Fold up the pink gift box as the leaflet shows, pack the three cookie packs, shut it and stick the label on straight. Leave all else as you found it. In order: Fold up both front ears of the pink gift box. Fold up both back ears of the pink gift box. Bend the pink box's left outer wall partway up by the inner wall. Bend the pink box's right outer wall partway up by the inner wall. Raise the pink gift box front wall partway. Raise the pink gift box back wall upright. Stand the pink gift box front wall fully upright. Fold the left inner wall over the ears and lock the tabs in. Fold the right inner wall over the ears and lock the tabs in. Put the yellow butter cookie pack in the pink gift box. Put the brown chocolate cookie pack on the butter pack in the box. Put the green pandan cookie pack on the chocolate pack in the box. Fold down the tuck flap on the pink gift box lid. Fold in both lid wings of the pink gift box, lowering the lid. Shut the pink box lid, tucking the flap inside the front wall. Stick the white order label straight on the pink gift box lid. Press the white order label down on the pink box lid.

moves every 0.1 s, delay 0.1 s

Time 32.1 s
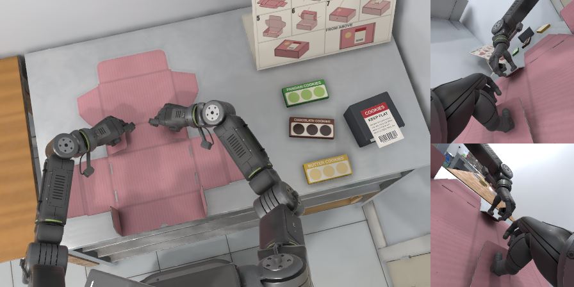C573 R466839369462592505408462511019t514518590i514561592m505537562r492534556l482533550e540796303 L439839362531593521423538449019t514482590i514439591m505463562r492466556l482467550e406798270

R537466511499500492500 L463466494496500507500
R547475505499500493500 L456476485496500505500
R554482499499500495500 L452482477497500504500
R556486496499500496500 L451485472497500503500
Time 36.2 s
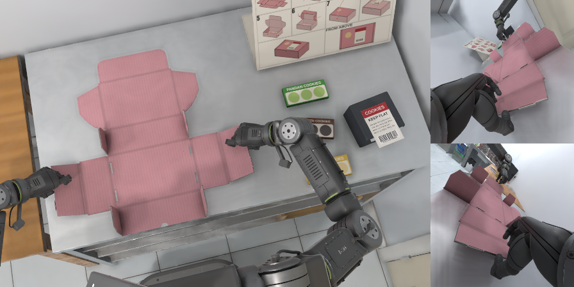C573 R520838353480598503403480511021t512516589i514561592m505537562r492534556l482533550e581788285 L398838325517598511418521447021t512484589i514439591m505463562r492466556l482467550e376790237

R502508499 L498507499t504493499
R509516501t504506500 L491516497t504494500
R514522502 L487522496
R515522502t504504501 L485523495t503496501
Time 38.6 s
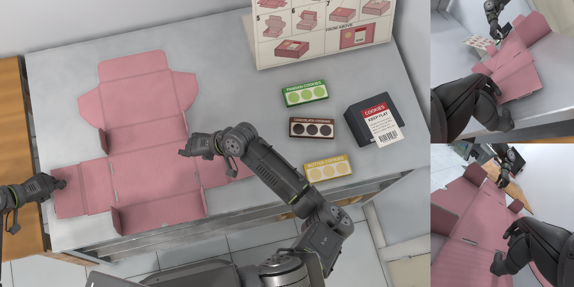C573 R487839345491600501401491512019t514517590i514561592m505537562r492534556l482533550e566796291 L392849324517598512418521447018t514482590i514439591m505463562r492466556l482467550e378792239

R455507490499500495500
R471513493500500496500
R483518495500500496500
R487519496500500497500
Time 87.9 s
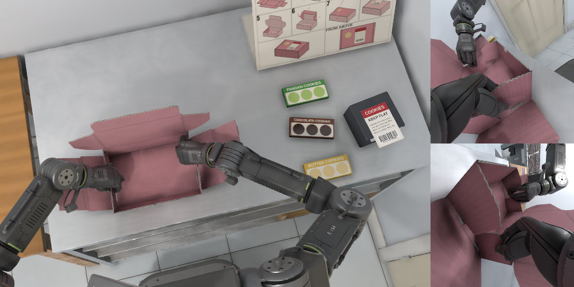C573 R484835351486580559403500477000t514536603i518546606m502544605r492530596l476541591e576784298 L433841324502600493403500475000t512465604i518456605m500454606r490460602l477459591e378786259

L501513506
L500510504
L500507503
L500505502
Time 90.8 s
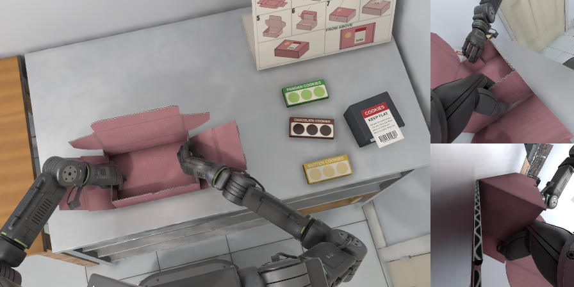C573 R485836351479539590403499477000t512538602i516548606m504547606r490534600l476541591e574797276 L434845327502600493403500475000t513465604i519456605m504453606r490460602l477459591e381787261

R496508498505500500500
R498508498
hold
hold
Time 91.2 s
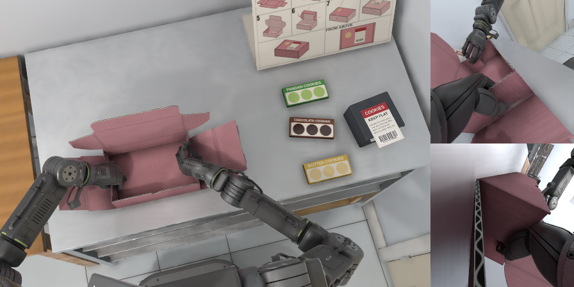C573 R484836351479537591403499478000t512538602i516547606m505546606r491533600l476541591e572799274 L434845327501600493403500475000t513465604i519457604m504454606r490460602l477459591e381787261

hold
L500501500t503485494i498508497m500509495
R499507498 Lt500501500i500501500m500501500
L500500501500500500500i500499500m500499500r500499500l500499500
L500499501t500501500i501498500m500498500r500498500l500498500
L499498500t500501500i500498500m500498500r500497500l500497500
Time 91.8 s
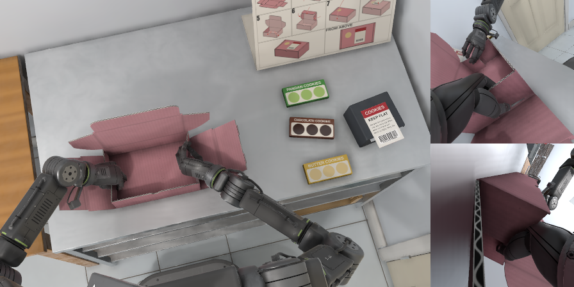C573 R484836351479537591403499478000t512538602i516547606m505546606r491533600l476541591e572799274 L434845327501600493403499475001t513468604i519455605m504452607r490460602l477459591e381787261

L500495500t500502500i500497500m500497500r500496500l500496500
L500486500t500509500i500491500m500492499r500491500l499487501
L500475500t500512500i499488500m500489499r500482501l499485501
L500467500i499489500m499491499r500485500l499489500
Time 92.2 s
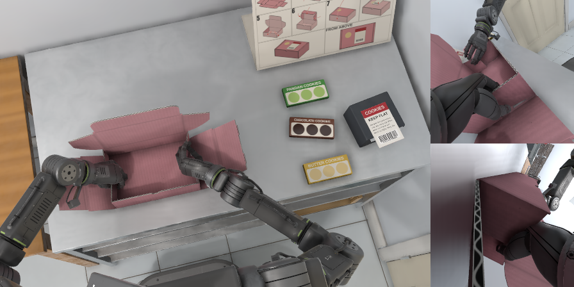C573 R484836351479537591403499478000t512538602i516547606m505546606r491533600l476541591e572799274 L434842327501600493403500475012t513473604i519449605m504447606r490453602l476450592e380787261

L500464499r500491500l500493500
L499463499r500497500l501495500
L498464499499499499500t500502500r500498500l501495500
L491468498499495495500t500507500i499494500m500494500r500493500l500492500
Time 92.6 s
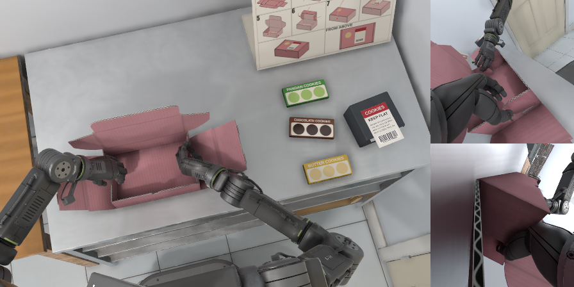C573 R484836351479537591403499478000t512538602i516547606m505546606r491533600l476541591e572799274 L434830327501600493403500474027t513480604i518441605m503440605r490441602l477440592e377783261

L484472496499491491500t500512500i499488500m500489500r500488500l500488500
L478475494499488488500t500516500i500484500m500485500r500486500l500485499
L475476494499486487500r500489500
L475476494499486486500i500494500
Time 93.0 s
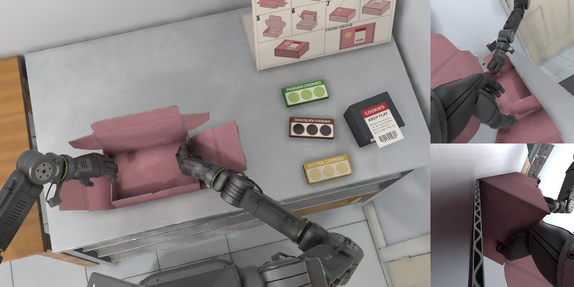C573 R484836351479537591403500478000t512538602i516547606m505546606r491533600l476541591e572799274 L429820325512599493407509464054t513494604i518427605m503427606r490427602l477425591e372779257

L473478493498486486500r500497500
L464486490498485486500e482485466
L454495488498484485500e483484462
L447502486499484485500
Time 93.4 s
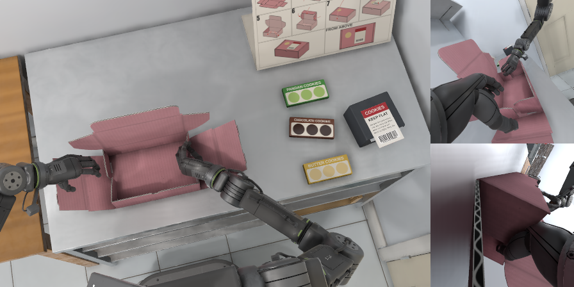C573 R484836351479537591403499478000t512538602i516547606m505546606r491533600l476541591e572799274 L419813323530595495418523448062t513498604i518423605m503424605r490423602l477422591e366775246

L444504485499484485500
L443504485499484485500
L445506485498484485500
L453514488499485486500
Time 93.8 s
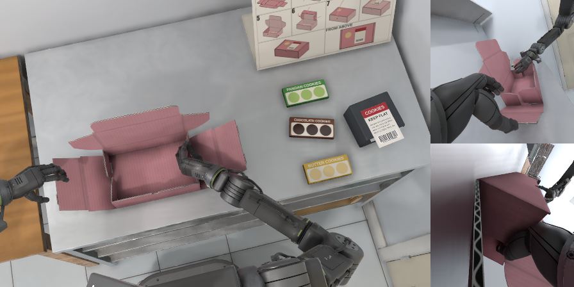C573 R484836351479537591403500478000t512538602i516547606m505546606r491533600l476541591e573799274 L400813318548588502435537433062t513498604i518423605m503424605r490423602l477422591e362771233

L463524490499486487500
L469531492499487488500
L474533494498488489500
L486527499499490491500
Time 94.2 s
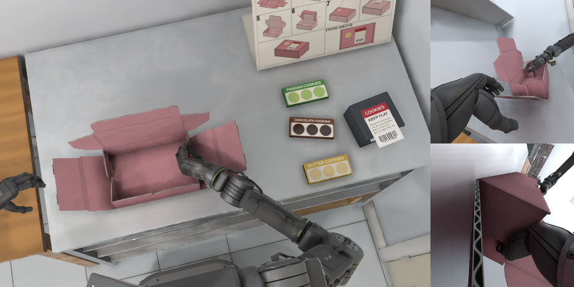C573 R484836351479537591403500478000t512538602i516547606m505546606r491533600l476541591e573799274 L387821314560579510454545423062t513498604i518423605m503424605r490423602l477422591e363773227

L499520503499493493500
L505511505
L504505503499498499500
hold
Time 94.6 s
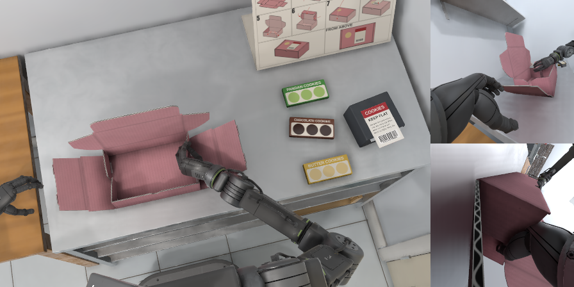C573 R484836351479537591403500477000t512538602i516547606m505546606r491533600l476541591e573799274 L385827315566574514464547420062t513498604i518423605m503424605r490423602l477422591e367779227

L501501500
L501500500500500500500
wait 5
R499507499504500500500
R499508500507500501500
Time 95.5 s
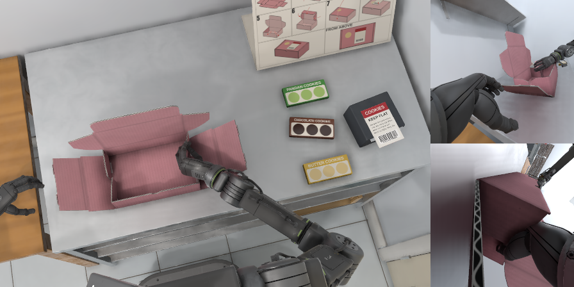C573 R484836351479537591403500478000t512538602i516547606m505546606r491533600l476541591e573799274 L386827315565574515465547419062t513498604i518423605m503424605r490423602l477422591e367779227

R499508501508500501500
R499508500
R499508500
R499507500
hold
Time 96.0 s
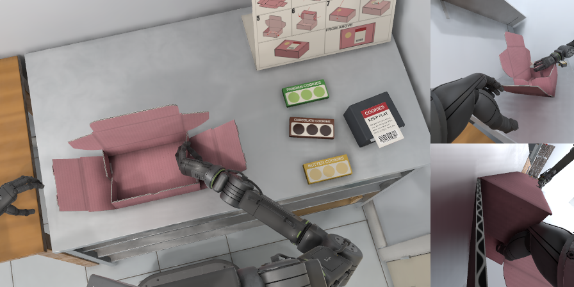C573 R483836351479535591403500477000t513538603i516547606m505546607r491534600l476541591e572799274 L386827315565574515465547419062t513498604i518423605m503424605r490423602l477422591e367779227

hold
hold
R499507501508501502500
R499507502510501502500
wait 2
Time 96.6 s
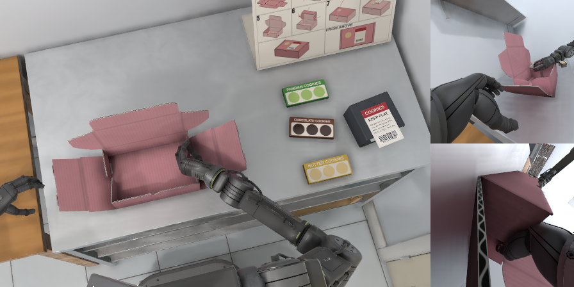C573 R483835351479533592403500478000t513538603i517547606m505546607r490536601l476541591e571800273 L386827315565574515464547419062t513498604i518423605m503424605r490423602l477422591e367779227

R499508501
R499507501507500502500
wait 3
R499507502508500502500
R499507502510500502500
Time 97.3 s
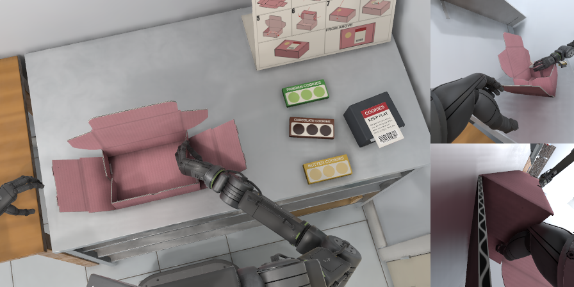C573 R483835351479532592403500477000t513538603i517547606m505546607r490536602l476541591e571800273 L386827315565574515465547419062t513498604i518423605m503424605r490423602l477422591e367780227

R499506502
hold
hold
hold
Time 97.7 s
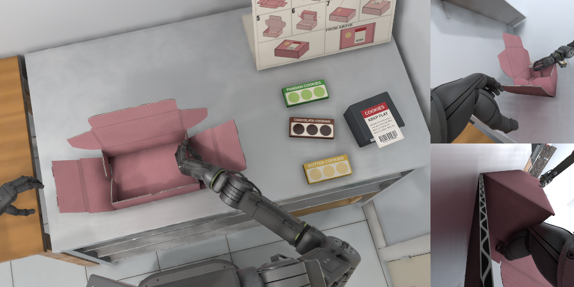C573 R483835351479530593403501477000t513537603i517547606m505546607r489538603l476541591e571800273 L385827315565574515465547419062t513498604i518423605m503424605r490423602l477422591e367779227

hold
R500506502 L508507501501500497500e503504501
L516514502502499494500
R499505502 L522519502502499492500
L523518503502498493500
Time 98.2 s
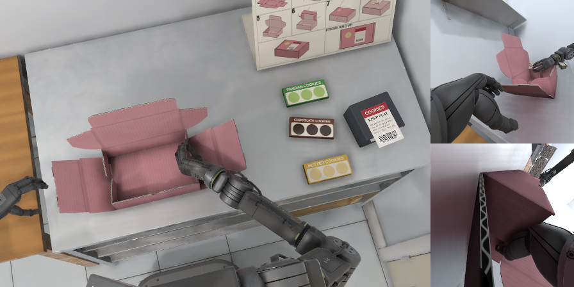C573 R483835352479530593403501477000t513537603i517547606m505546607r489538603l476541591e571800273 L389830315568571516467550420062t513498604i518423605m503424605r490423602l477422591e368781227

L523507503501499495500
L521494504
R500506501 L519485504
L520482505
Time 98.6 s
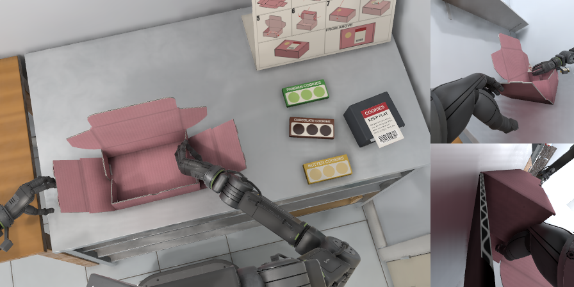C573 R483835352479529593403501477000t513537603i517547606m505546607r489538603l476541591e571801272 L396831316572567518471553420062t513498604i518423605m503424605r490423602l477422591e372786227

L523482508504503500500
L528482511507506500500
L530483513510509501500
L531484514511510501500e505507515
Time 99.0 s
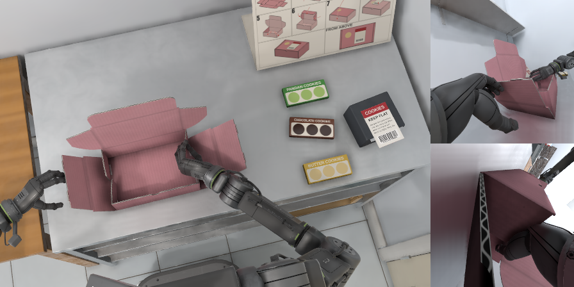C573 R483835352479529593403501477000t513537603i517547606m505546607r489538603l476541591e571801272 L405825319573566518467556424062t513498604i517424605m503424605r490423602l477422591e372785227

L532489514511510501500e507509518
L532494514511509501500
L531498514511509501500i500499500
L531500514511509502500
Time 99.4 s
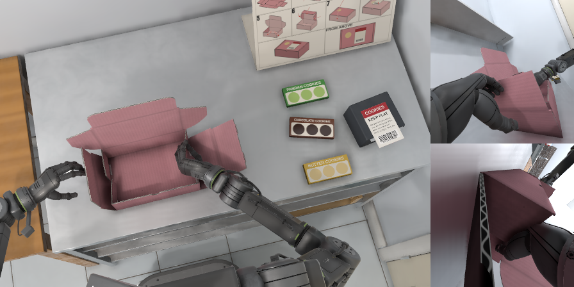C573 R483835352479529593403501477000t513537603i517547606m505546607r489538603l476541591e571801272 L416821324574565518458565437062t513498604i517424605m503424605r490423602l477422591e374788232

L531501514510509502500
L530502514510509502500t500499500
L524506513511510503500
L519511511512511504500
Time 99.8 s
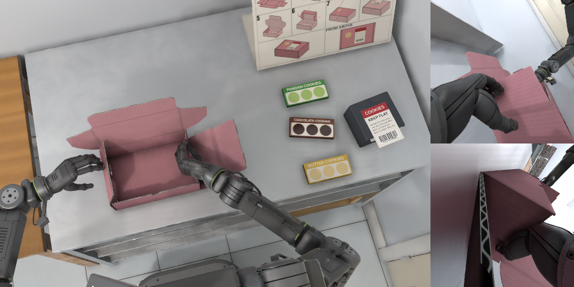C573 R483835352479529593403501477000t513537603i517547606m505546607r489538603l476541591e571801272 L426822329574564518450571451061t513498604i517424605m503424605r490423602l477422591e380793240

L515514510512511505500
L513515509511510505500
L509511507507507504500
L505506504504504503500i500501500
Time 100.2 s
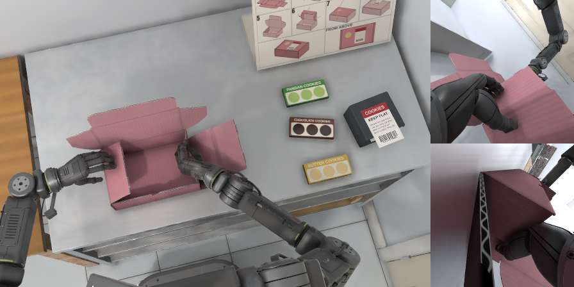C573 R483835352479529593403501477000t513537603i517547606m505546607r489538603l476541591e571801272 L431826332573566518441574468061t513497604i518423605m504424605r490423602l477422591e385796248

hold
hold
hold
L500504501501501499500t500494500i500505500m500505500r500505500l500508501
L499506502503502499500r500510500
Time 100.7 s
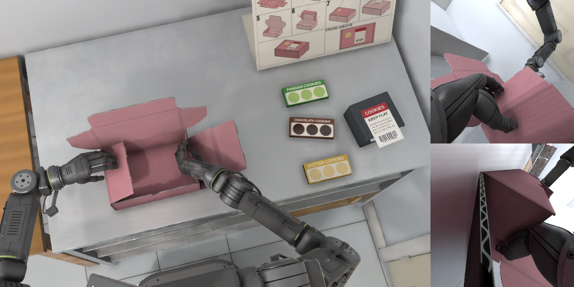C573 R483835352479529593403501477000t513537603i517547606m505546607r489538603l476541591e571801272 L431827333573566518439574471061t513497604i518424605m503424605r490423602l477422591e386796251

L499508502504503498500t500494500i500505500r500504500l500507501
L499509502504504498500t500495500i500505500r500505500
L498510502504504498500t500496500i500505500m500505500r500503500e504498513
L498510503504504499500i500505500m500505500l500501500e503496513
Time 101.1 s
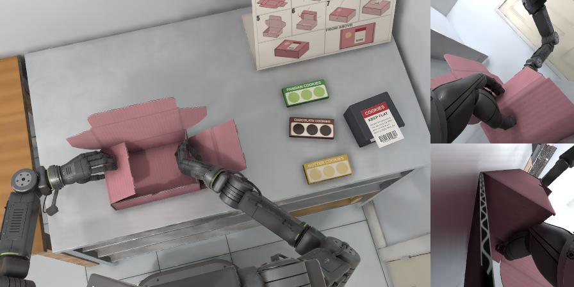C573 R483835352479529593403501477000t513537603i517547606m505546607r489538603l476541591e571801272 L431829333575564519440577477051t513491604i517429605m503425605r490430602l477431592e388797253

L499509502504503500500t500501500m500505500e501495512
L500508502503502500500t500493500m500501500r500501500e501496510
L500508502502502501500e500496508
L500509502501502502500i500505500e500496507
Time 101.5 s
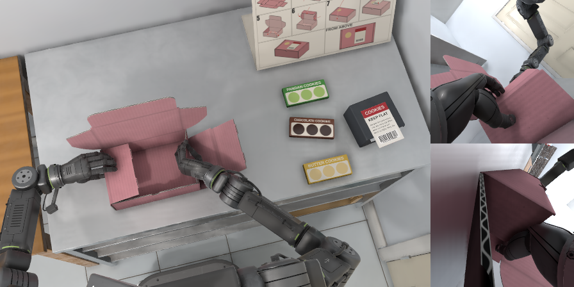C573 R483835352479529593403501477000t513537603i517547606m505546607r489538603l476541591e571801272 L431831334576562519441579483047t513489604i518430605m503428605r490432602l477432592e389795257

L502507502499501509500t500496500i500506500m500501500r500502499e494495502
L505506503497500516500t499498500e488493497
L507505503496500521500e484490495
L508505503495500522500i500505500r500502500e484489497
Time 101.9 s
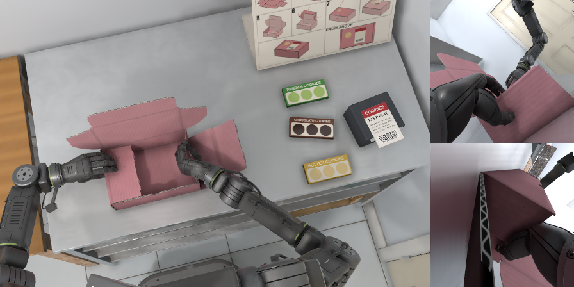C573 R483835352479529593403501477000t513537603i517547606m505546607r489538603l476541591e571800272 L430833334571568517434573484043t514484604i518429605m503428605r490431602l477432592e387793258

L509506503494500523500e485487500
L509506503494499523500i500506500
L507507502495500521500
L506510502496500518500
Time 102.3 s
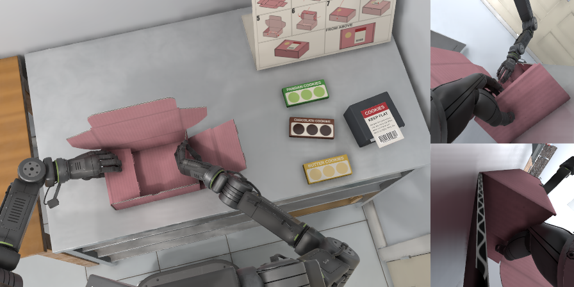C573 R483835351479529593403501478000t514537603i517547606m505546607r489538603l476541591e571801272 L432835334551585512417552480043t513485604i518431605m503428605r490432602l477432592e381789258

L505512502496500516500i499503500
L504512502496500515500
L504511501496500515500t500496500
L503511501497500515500t500493500i500505500m500503500l500503500
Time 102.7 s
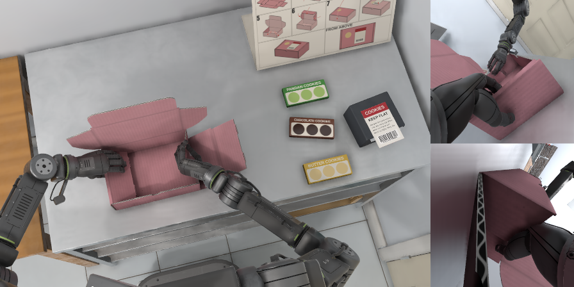C573 R483835352479529593402501478000t514537603i517547606m505546607r489538603l476541591e570801272 L433838335532594508408533478044t513486604i517432605m503428605r490433602l477432592e379786261

L502511500498499512500t500493499i500506500
L500510500498499509500t500492499i500506500m500503500r500501500
L499510500498500506500t500490498i500507499m500503499l500502500
L499509500499500505500t501489498i500507499m500503499r500501500l500503500
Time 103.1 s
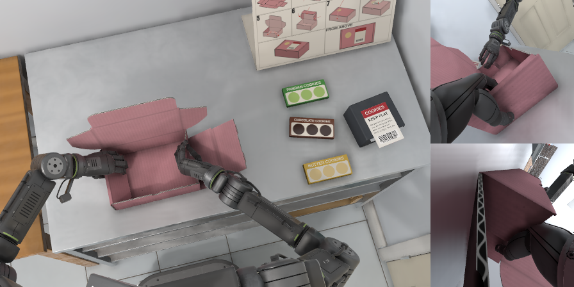C573 R483835352479529593402501478000t514537603i517547606m505546607r489538603l476541591e570801272 L433841335518598505405519477039t512484604i517434605m503431605r490433602l477434592e379784263

L499507500499500504500t501489498i500507499m500503499r500501500
L499505500499500503500t501489498i500507499m500503500r500502500l500502500
L499503500499500503500t501488498i500507499m500503500l500502500
L499502500499500503500t501488497i500507499m500504500r500502500
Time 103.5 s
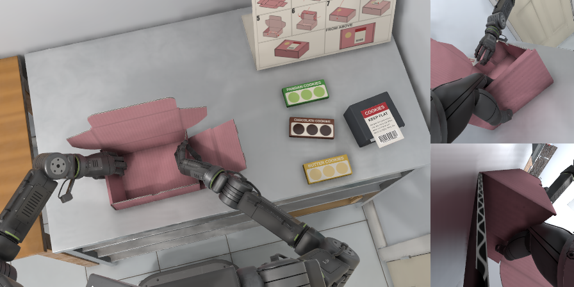C573 R483835352479529593403501478000t514537603i517547606m505546607r489538603l476541591e570801272 L432843334513599503404513476029t512479603i517439605m504435604r490435602l477437592e379784264

L499502499499500503500t501487497i500507499m500504500r500502500l499503500
L499502500499500503500t501487497i500508499m500504500r500502500
L499501500t502486496i500508498r500502500l500503500
L500501500500500503500t502485495i500509498m500504499r500502500l500503500
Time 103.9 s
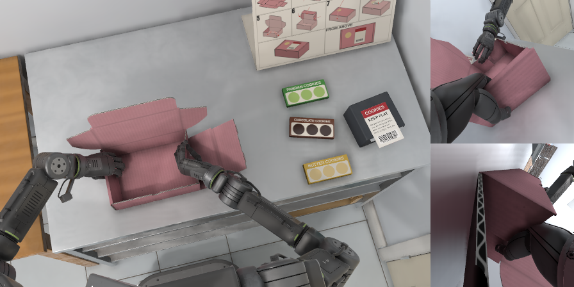C573 R483835352479529593403501478000t514537603i517547606m505546607r489538603l476541591e570801272 L430844334509600502403510476019t512473603i517444604m504439604r490437602l477440592e379783264

L500501499500500503500t502485495i500508498m500504499r500502500l500503500
L500501500499500503500t502485495i500508498r500503500
Lt502484494i500507498m500503500l500502500
Lt502484494i499507498m500503500r500503500l500503500
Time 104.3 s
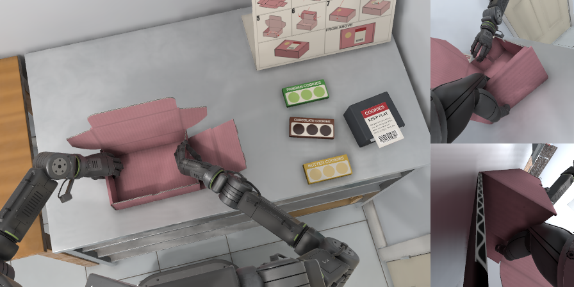C573 R483835352479529593403501478000t514537603i517547606m505546607r489538603l476541591e570801272 L429844334506600502403506476009t513469602i518450603m504444604r490440602l477443592e379783264

L502500500t502483493i499508498m500504500r500503500
Lt502482492i499510497m500504499l500503500
Lt503480491i500511496r500503499
Lt503479490i500513495m500503499r500503499l500502500
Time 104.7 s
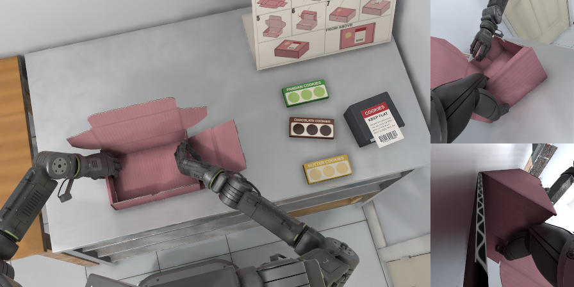C573 R483835352479529593403501478000t514537603i517547606m505546607r489538603l476541591e570801272 L429844334505600501403505476005t512467602i517450604m504448603r490443602l477446592e379783264

Lt504478489i500514495m500503499l500502500
Lt504476488i499515494m500504499r500502500
hold
Lt504474486i499516493m500504498r500502500l500502500
Lt504473485i500517493m500505498r500502500
Lt505472484i501517492r500502500l500503499
Lt505471484i501518492r500502500
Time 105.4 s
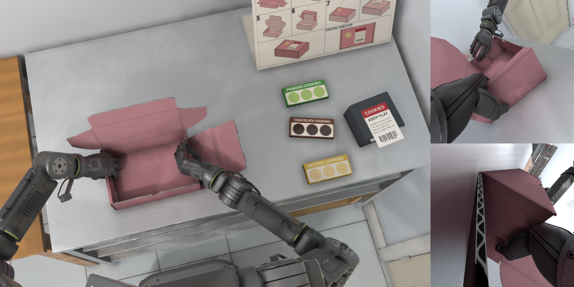C573 R483835352479529593402501478000t514537603i517547606m505546607r489538603l476541591e570801272 L429844334505600501403505476004t512467602i515451604m503450603r490448601l476449592e379783264

Lt506470483r500503500
hold
Rt502517491i500485494m499492496
R501504501t501506498i500495499m499497499 L503502499t502469482r500503499l500501500
R501503501t500499500i500501500m500501500l500501500
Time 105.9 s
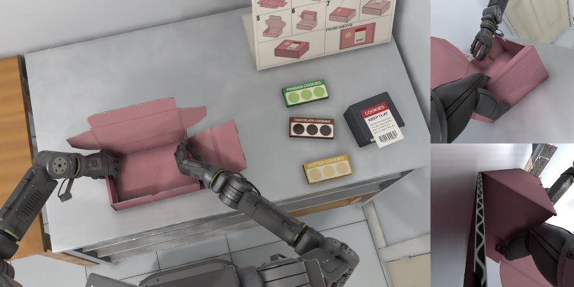C573 R483835352479529593403501478000t514537603i517547606m505546607r489538603l476541591e570801272 L429844334505600501403505476004t515467603i523452604m503450603r490450601l477450591e379783265

R501501502t500499500i499501500r500502500l500502500 L503503499i493518491l501501500
R501500502t500499499i499502499m501502499r500503500l500503500 L502504499
R501499501505500502500t500499500i499502500m501503500r500504500l500503500
R501497500503500502500t500495500i500505500m501506500r500507500l499506500
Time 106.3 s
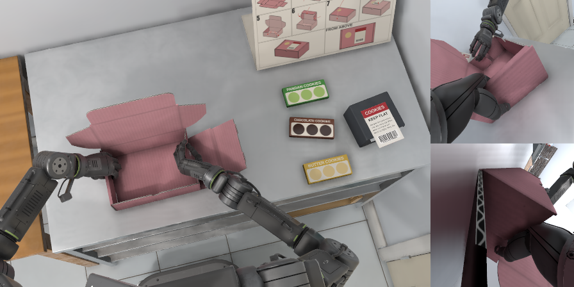C573 R483834352479527594403501478002t514534603i516549606m505548606r489540602l476543591e570801271 L429844334505600501403505476003t514467603i519452604m503450603r489450601l478450592e379783264

R502489498497500500500t499486501i500510500m500511500r500515501l500514500
R503481494491500498500t499483501i501508499m499509499r500516500l500513501
R503474491487500497500t499488501m499505499
R502472489484500497500t499496500m498501499r500506499l501506500
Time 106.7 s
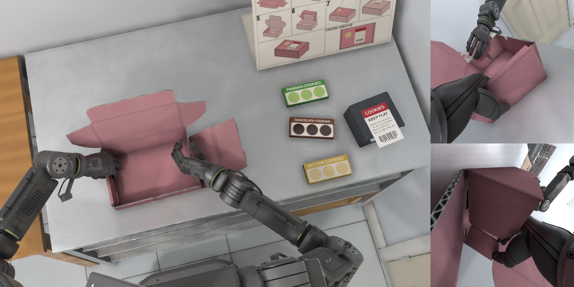C573 R483830351479532592403501478025t513520604i517558606m505558606r489555603l476556592e572800272 L429844334505600501403505476003t514467603i519451604m503450603r489450601l478450592e379783264

R502473491482500496500t500501500
R502475493479500495500 Lt503470483m501505498r501504499
R502476494477500495500
R502476495477500495500
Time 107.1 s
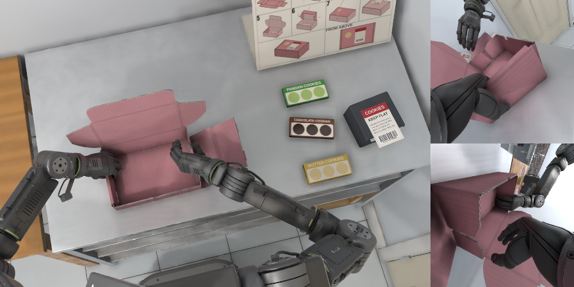C573 R484821348482553583402501478027t513520604i517559605m503558605r489559602l477561592e579792281 L429844334505600501403505476003t514467603i519451604m504450603r490450601l478450592e379783264

R502476495477499495500
R501478495477500496500t500502500i500497500m500497500r500497500l500497500
R497485492481505501500t500505500i500495500m500495500r500495500l500495500
R492493490486511507500m500495500l500495500
